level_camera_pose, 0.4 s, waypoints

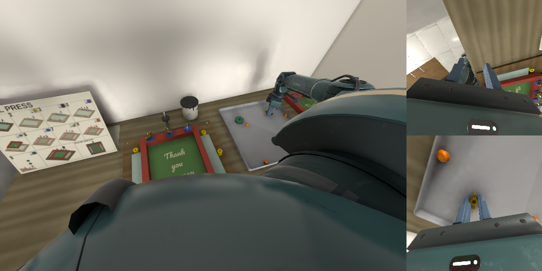R 380 546 576, 1 100 1, -44 1 -90, 18. L -449 328 -7, 0 100 -1, 24 1 97, 45. Base. Head -31 53. Camera 1364, 0 80 60, 100 0 0
R595637394501600501456501410018 L388582248500600499524501597045 B500500500 E500500

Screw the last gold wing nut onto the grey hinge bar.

R595635394501600501456501410000
